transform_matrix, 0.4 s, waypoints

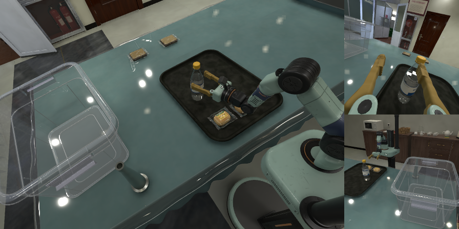R 501 196 232, 91 42 0, 42 -91 0, 75. Camera 21 449 756, 58 -11 -81, -38 -91 -14
matrix: 0.000 0.417 0.909 0.501 0.003 -0.909 0.417 0.196 1.000 0.003 -0.001 0.232; gripper: 0.075

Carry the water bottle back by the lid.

matrix: -0.002 0.287 0.958 0.567 0.003 -0.958 0.287 0.150 1.000 0.003 0.001 0.229
